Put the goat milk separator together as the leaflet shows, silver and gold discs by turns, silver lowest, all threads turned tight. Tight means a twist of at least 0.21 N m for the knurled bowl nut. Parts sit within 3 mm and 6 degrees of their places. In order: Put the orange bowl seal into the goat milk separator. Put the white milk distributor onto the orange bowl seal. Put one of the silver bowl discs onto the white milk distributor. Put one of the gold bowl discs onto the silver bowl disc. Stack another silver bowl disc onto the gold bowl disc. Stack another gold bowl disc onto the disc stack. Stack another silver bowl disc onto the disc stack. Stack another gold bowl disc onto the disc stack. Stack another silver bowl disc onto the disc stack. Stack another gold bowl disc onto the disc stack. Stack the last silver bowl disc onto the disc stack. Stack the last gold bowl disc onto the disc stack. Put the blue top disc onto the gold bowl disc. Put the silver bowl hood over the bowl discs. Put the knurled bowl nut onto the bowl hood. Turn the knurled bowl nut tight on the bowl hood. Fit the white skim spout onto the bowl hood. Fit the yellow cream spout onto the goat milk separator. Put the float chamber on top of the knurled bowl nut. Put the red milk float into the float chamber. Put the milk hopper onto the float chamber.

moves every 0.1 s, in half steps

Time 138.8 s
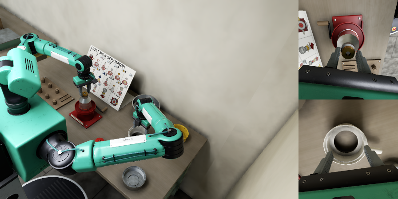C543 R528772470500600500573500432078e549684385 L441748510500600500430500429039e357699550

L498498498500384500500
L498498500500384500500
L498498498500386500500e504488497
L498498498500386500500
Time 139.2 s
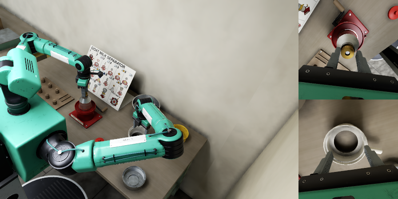C543 R528772470500600500573500432078e549684385 L441748510500600500505500400039e357697549

L498498498500386500500
L498498498500384500500
L498500498500384500500e504486497
L498500498500386500500
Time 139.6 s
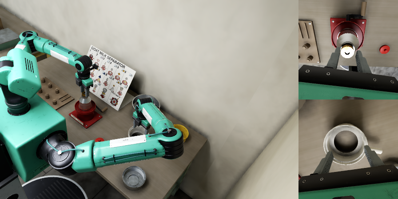C543 R528772470500600500573500432078e549684385 L441748510500600500578500437039e357695549

L498498500500386500500
L498498500500386500500
L498498500500386500500e502488498
L500498498500386500500
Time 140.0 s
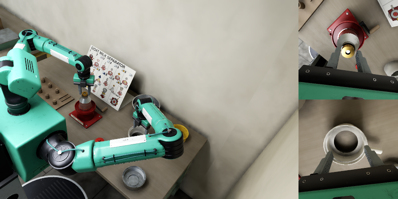C543 R528772470500600500573500432078e549684385 L441748511500600500599500515039e357693549

L500498498500408500500
L498502498500444500500
L498502498500474500500
hold
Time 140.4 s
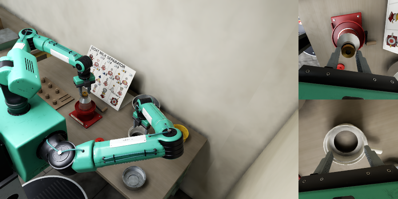C543 R528772470500600500573500432078e549684385 L441748510500600500582500558039e357692549

hold
L498498498502500500486
hold
hold
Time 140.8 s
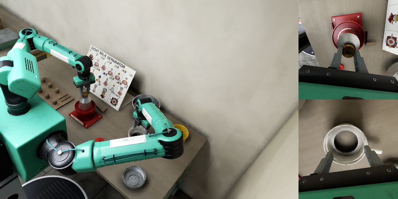C543 R528772470500600500573500432078e549684385 L441748510500600500581500558029e357691549

hold
L498498500500500500495
L498498500500518500500
L498498500500544500500
L498498500500574500500e498504502
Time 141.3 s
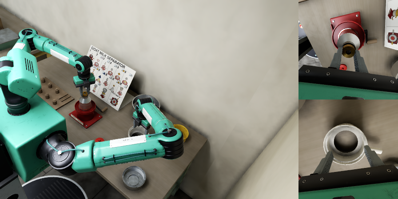C543 R528772470500600500573500432078e549684385 L441748510500600500589500546029e357692549

L498498500500598498500
L500498500500610500500
L500498500500614500500
L502498500500616500500e502510502
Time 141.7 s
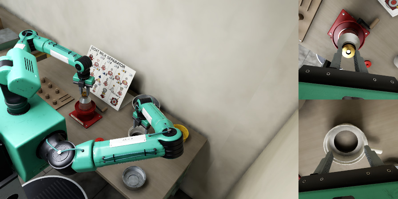C543 R528772470500600500573500432078e549684385 L440748510500600500596500473029e357694549

L502498500500616498500
L504498499500616498500
L504498499500616498500e506510499
L506498499500616498500
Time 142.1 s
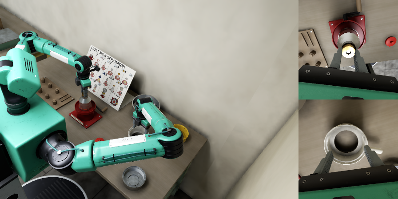C543 R527772470500600500573500432078e549684385 L440748511500600500545500411029e357696549

L506498497500616498500
L506498497498616498500e502512502
L505498495498616498500
L505498495500616498500
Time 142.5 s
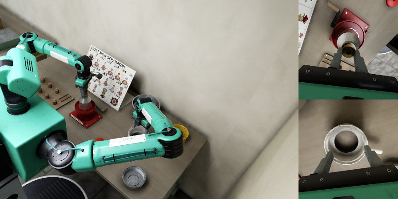C543 R527772471500600500573500432078e549684385 L440748511499600500464500407029e357698550

L505498493500618498500e506506499
L505498493498618498500
L505498491498616498500
L505496491498616498500
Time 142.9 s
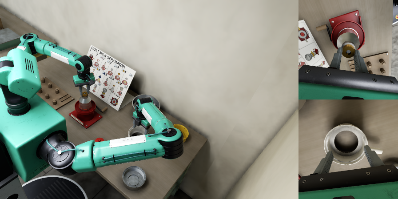C543 R528772471500600500573500432078e549684385 L440748511499600500407500464029e357700550

L503496492498616498500e508508499
L503496490498616498500e506504499
L501496490498616500500e502508502
L501496490498618500500e504514501
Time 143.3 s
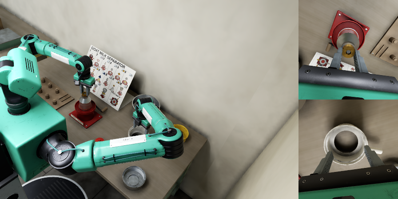C543 R528772471500600500573500432078e549684385 L441748511500600501410499544029e357701550

L499496490498618500500e506508499
L499496492498616500500e506506499
L499496492498616500500e506508499
L497496492498604500500e506506499
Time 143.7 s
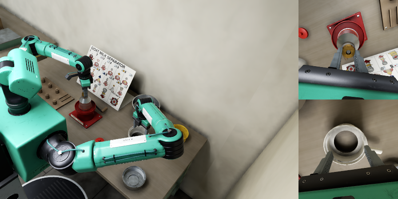C543 R528772470500600500573500432078e549684385 L441749511500600501473499596029e358703550

L497496494498586500500
L497496494498556500500
L497496494498526500500
hold
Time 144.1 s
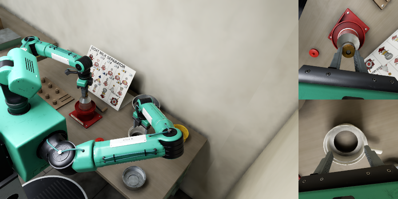C543 R528772470500600500573500432078e549684385 L441749511500600501516499599029e358704550

hold
L498498498500500500500
hold
hold
hold
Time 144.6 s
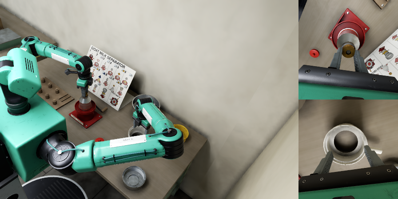C543 R528772470500600500573500432078e549684385 L441749511500600500516500599029e358704550

L498498498500500500510
hold
L498498498500494500500
L498498498500460500500
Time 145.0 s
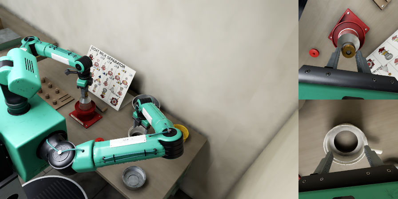C543 R528772470500600500573500432078e549684385 L441748511500600500512500599039e358704550

L497496496500416500500
L497496496500392500500e500490500
L498498498500386500500
L498498500500386500500
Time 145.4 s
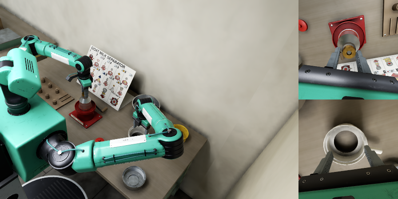C543 R528772470500600500573500432078e549684385 L441748510500600500439500580039e358702550

L498498498500386500500
L500498498500384500500e502494500
L500498498500384500500
L498498498500386500500
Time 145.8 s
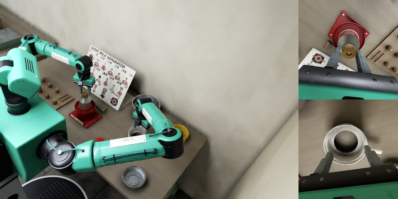C543 R528772470500600500573500432078e549684385 L441748510500600500400500508039e358701550

L498500498500386500500e496490501
L498500500500384500500
L498498500502384500500
L498498498500386500500
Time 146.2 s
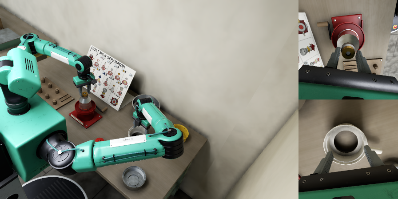C543 R528772470500600500573500432078e549684385 L441748510500600500427500432039e357700550

L500498498500386500500e500492500
L498498498500384500500
L498498498500384500500
L498498498500386500500e500492500
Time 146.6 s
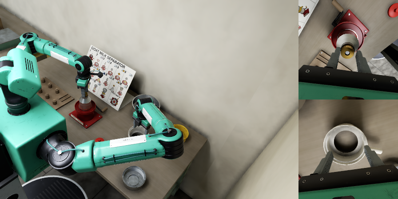C543 R528772470500600500573500432078e549684385 L441748510500600500502500400039e357698550

L498498500500386500500
L498498498500386500500e502486498
L500500498500384500500
L500498498500384500500
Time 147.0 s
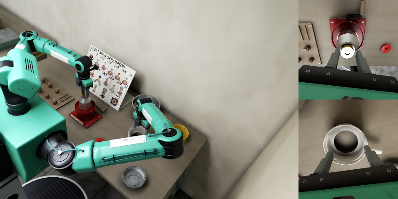C543 R528772470500600500573500432078e549684385 L441748510500600500575500434039e357695549

L498498498500386500500
L498498500500386500500e502486498
L498498500500386500500
L498498498500386500500
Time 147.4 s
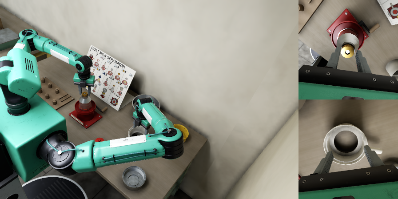C543 R528772470500600500573500432078e549684385 L441748510500600500599500511039e357693549

L498500498500390500500
L498500498502418500500
L498500498502454500500e500492500
L498500498500482500500
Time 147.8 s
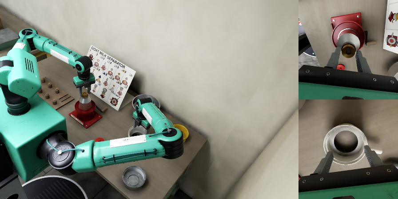C543 R528772470500600500573500432078e549684385 L441748510500600500582500557039e357692549

L498500500500494500500
hold
L498498498500500498486
hold
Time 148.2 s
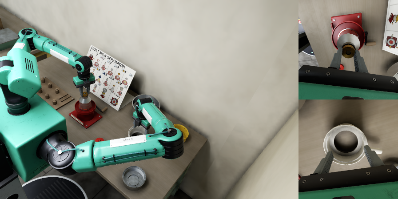C543 R528772470500600500573500432078e549684385 L441749510500600500581500559029e357692549

hold
hold
L500498498500504500495
L500498498500526500500
L500498498500552500500
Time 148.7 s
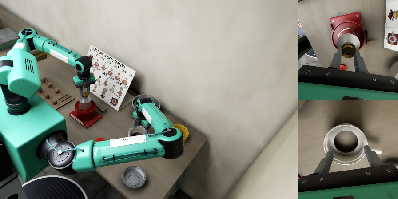C543 R528772470500600500573500432078e549684385 L441749510500600500588500548029e357692549

L500498498500582500500
L500498498500602500500e500508502
L500498498500612500500
L500498500500616500500
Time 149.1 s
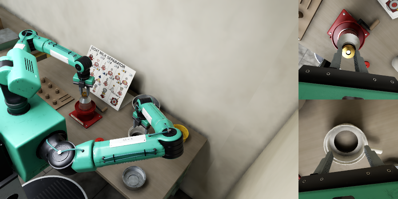C543 R528772470500600500573500432078e549684385 L440749510500600500597500477029e357694549

L502498500500616500500
L502498498500616500500e502508502
L502498498500616500500
L504498497500616500500
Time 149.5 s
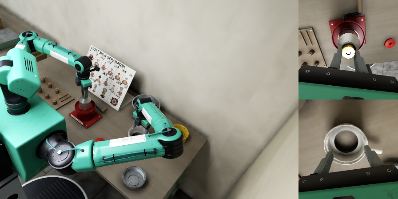C543 R528772470500600500573500432078e549684385 L440749511500600500549500413029e357696549

L504496497500616498500
L504496497500616498500e504506499
L503496496498616498500
L505496495498616498500
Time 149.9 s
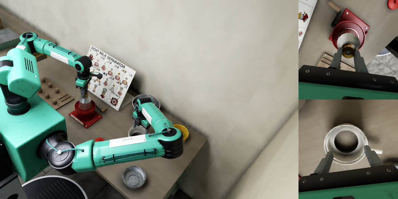C543 R528772471500600500573500432078e549684385 L440749511499600500468500405029e357698550

L505496495498616498500
L503496494500616498500e506506499
L503496494500616498500
L503496494498616498500
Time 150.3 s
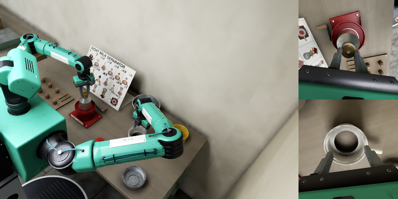C543 R528772471500600500573500432078e549684385 L440749511499600501408500460029e357700550

L503496492498616498500e502512502
L503496492498616498500e506506499
L501496492498616500500e502506502
L501496492498618500500e502510502
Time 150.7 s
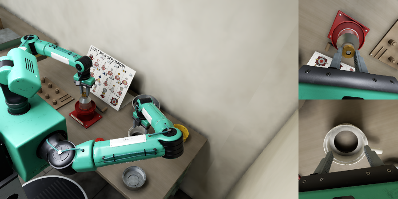C543 R528772470500600500573500432078e549684385 L441749511499600500409499541029e357701550

L501496492498618500500e502508502
L501496492498616498500e504508499
L499496492498616500500
L499496494498614500500
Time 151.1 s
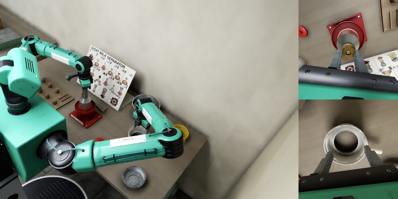C543 R528772470500600500573500432078e549684385 L441749511499600501469499595029e358703550

L499496494498598500500
L499496494498578498500
L499496494498548498500
hold
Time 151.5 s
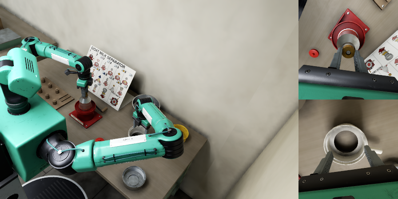C543 R528772470500600500573500432078e549684385 L441749511500600500516500599029e358705550

hold
L499496496500500500500
hold
L498498498
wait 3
L500498498500500500510
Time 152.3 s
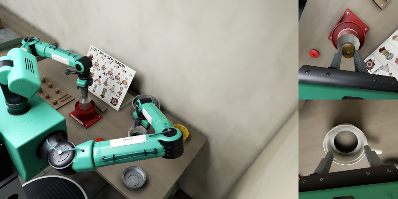C543 R528772470500600500573500432078e549684385 L441749511500600500516500599029e358705550

hold
hold
hold
hold
L498498498500482500500
